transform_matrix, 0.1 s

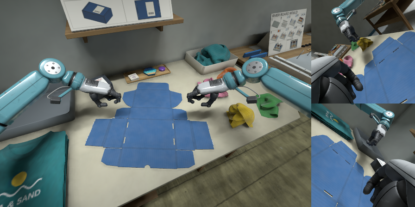R 532 -170 923, 3 24 -97, 11 96 24, 16, tips 17 25 106, 17 69 108, 6 43 74. L 532 181 922, 4 -24 -97, -11 96 -24, 16, tips 17 -25 107, 17 -69 108, 6 -43 74. Base. Head 0 47. Camera 160 0 1328, 68 0 -73, 0 -100 0
right matrix: -0.993 0.115 0.034 0.532 0.120 0.963 0.241 -0.170 -0.005 0.244 -0.970 0.923; gripper: 0.016; thumb: 0.017 0.025 0.106; index: 0.017 0.069 0.108; middle: 0.006 0.043 0.074
left matrix: -0.993 -0.114 0.037 0.532 -0.119 0.963 -0.241 0.181 -0.008 -0.244 -0.970 0.922; gripper: 0.016; thumb: 0.017 -0.025 0.107; index: 0.017 -0.069 0.108; middle: 0.006 -0.043 0.074
base: 0.000 0.000 0.000
head: -0.001 0.821

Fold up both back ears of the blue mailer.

right matrix: -0.991 0.134 0.029 0.546 0.137 0.971 0.198 -0.162 -0.002 0.200 -0.980 0.889; gripper: 0.017; thumb: 0.018 0.025 0.107; middle: 0.006 0.044 0.074
left matrix: -0.995 -0.099 0.025 0.552 -0.102 0.973 -0.208 0.184 -0.004 -0.209 -0.978 0.891; gripper: 0.017; middle: 0.006 -0.044 0.074
